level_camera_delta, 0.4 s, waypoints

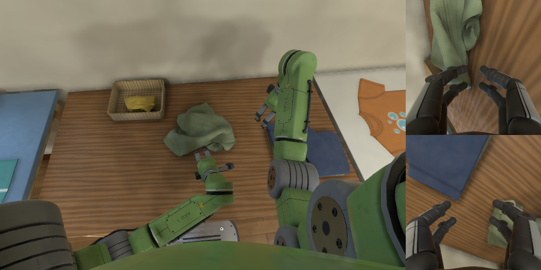R 257 637 417, 0 100 0, -80 0 -60, 76, tips 18 -49 147, 18 43 147, -18 39 146, -18 -43 147. L -4 750 287, -21 71 67, 20 70 -68, 21, tips 18 19 146, 18 -18 146, -18 -19 146, -18 19 147. Base. Head -5 62. Camera 806, 0 88 47, 100 0 0

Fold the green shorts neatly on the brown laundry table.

R427502524500471501475t500515500i500488500m500489500r500514500 L484493490500506500501t500500500i500500500m500500500r500500500 B500500500
